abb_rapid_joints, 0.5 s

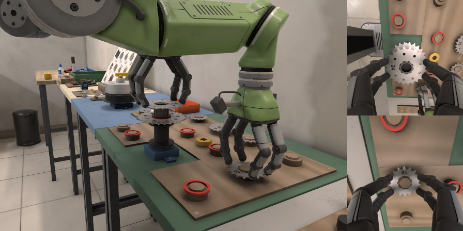R joints -2 -13 39 66 37 -113 -51, 457 -187 28, 0 0 -100, 1 100 0, 51, tips 19 -33 146, 18 34 146, -18 33 146, -18 -34 147. L joints -35 -22 48 85 124 143 -21, 359 1 132, 0 0 -100, 100 0 0, 73, tips 19 46 147, 18 -43 147, -18 -44 146, -18 48 147. Torso joints 841. Base. Camera 104 -527 245, 47 85 -25, 88 -48 1
T_ROB_R: MoveAbsJ [-1.8,-12.7,39.1,66.2,37.1,-113.1,-50.6], vmax, fine, tool0;
T_ROB_R: g_MoveTo 51.4;
T_ROB_R: Set_thumb [18.9,-33.2,146.3];
T_ROB_R: Set_index [18.4,34.2,146.2];
T_ROB_R: Set_middle [-18.4,32.7,146.5];
T_ROB_R: Set_ring [-18.4,-34.5,146.6];
T_ROB_L: MoveAbsJ [-35.2,-22.2,47.7,85.2,123.9,143.3,-20.9], vmax, fine, tool0;
T_ROB_L: g_MoveTo 72.7;
T_ROB_L: Set_thumb [18.7,45.6,147.0];
T_ROB_L: Set_index [18.4,-43.1,146.6];
T_ROB_L: Set_middle [-18.4,-43.5,146.5];
T_ROB_L: Set_ring [-18.4,48.4,146.7];
Set_torso [841.4];
Set_base [0.0,0.0,0.0];

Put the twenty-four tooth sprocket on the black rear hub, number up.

T_ROB_R: g_MoveTo 36.8;
T_ROB_R: Set_thumb [18.8,-21.3,143.4];
T_ROB_R: Set_index [18.4,16.2,142.2];
T_ROB_R: Set_middle [-18.4,15.8,142.4];
T_ROB_R: Set_ring [-18.4,-16.6,142.6];
T_ROB_L: MoveAbsJ [-35.2,-21.7,46.5,85.3,124.7,142.1,-20.0], vmax, fine, tool0;
T_ROB_L: g_MoveTo 57.8;
T_ROB_L: Set_thumb [18.7,40.5,146.9];
T_ROB_L: Set_index [18.4,-26.8,144.6];
T_ROB_L: Set_middle [-18.4,-28.3,144.7];
T_ROB_L: Set_ring [-18.4,29.3,145.2];
Set_base [0.1,-0.1,0.0];
